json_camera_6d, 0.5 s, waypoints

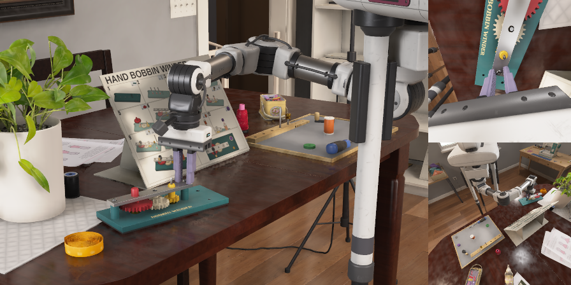R -67 78 1605, -2 96 29, -91 -14 38, 18. Base. Camera 583, -1 -96 -27
{"arm": {"position": [-0.067, 0.078, 1.605], "rotation": [-0.408, 0.253, -0.878, -0.913, -0.137, 0.385], "gripper": 0.018}, "base": [0.000, 0.000, 0.000]}

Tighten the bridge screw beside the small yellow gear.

{"arm": {"position": [-0.067, 0.078, 1.604], "rotation": [0.579, 0.242, -0.779, -0.815, 0.152, -0.559], "gripper": 0.018}, "base": [0.000, 0.000, 0.000]}
